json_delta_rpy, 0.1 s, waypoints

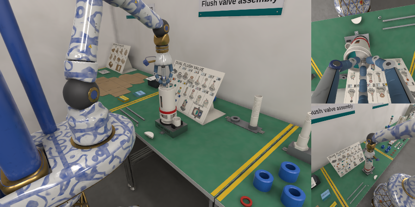R 475 88 263, 0 0 -100, 62 78 0, 18, tips 0 -17 146, 15 8 146, -14 9 146. Base. Camera -74 -606 593, 51 73 -45, 79 -60 -8

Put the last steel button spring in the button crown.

{"arm": {"position": {"x": 0.0, "y": 0.0, "z": 15.0}, "rotation": {"roll": 0.1, "pitch": 0.5, "yaw": 0.0}, "grip": 0.19, "thumb": {"thumb_x": 0.0, "thumb_y": -4.9, "thumb_z": 0.0}, "index": {"index_x": 3.9, "index_y": 3.0, "index_z": 0.0}, "middle": {"middle_x": -4.9, "middle_y": 2.0, "middle_z": 0.0}}, "base": {"forward": -0.4, "left": 0.1, "turn_left": 0.0}}
